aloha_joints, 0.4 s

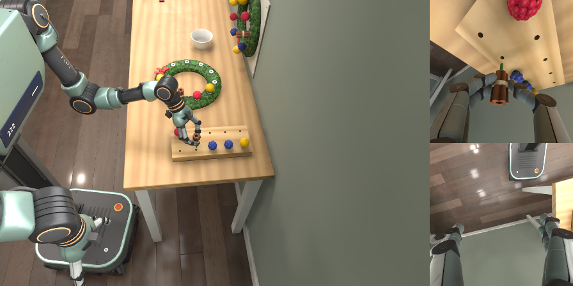R joints -14 144 126 -50 49 118, 397 -332 342, 0 0 -100, 0 100 0, 126, tips 0 -75 146, 12 74 147, -12 74 147. L joints 11 -2 102 12 -85 -116, 571 173 111, 46 -24 -86, 47 88 0, 18, tips 0 18 145, 12 -16 146, -12 -19 147. Torso joints 798. Base. Camera 644 -484 1048, 0 57 -82, 99 9 6
[0.186, -0.029, 1.782, 0.213, -1.478, -2.025, 0.14, 0.000, 0.018, 0.145, 0.012, -0.016, 0.146, -0.012, -0.019, 0.147, -0.248, 2.507, 2.202, -0.867, 0.850, 2.053, 1.00, 0.000, -0.075, 0.146, 0.012, 0.074, 0.147, -0.012, 0.074, 0.147, 0.798, 0.000, 0.000, 0.000]

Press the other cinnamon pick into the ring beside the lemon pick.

[0.202, -0.027, 1.819, 0.215, -1.530, -2.012, 0.03, 0.000, -0.006, 0.133, 0.012, 0.002, 0.138, -0.012, 0.003, 0.138, -0.248, 2.507, 2.202, -0.868, 0.850, 2.053, 1.00, 0.000, -0.075, 0.146, 0.012, 0.074, 0.147, -0.012, 0.074, 0.147, 0.798, 0.000, 0.000, 0.000]
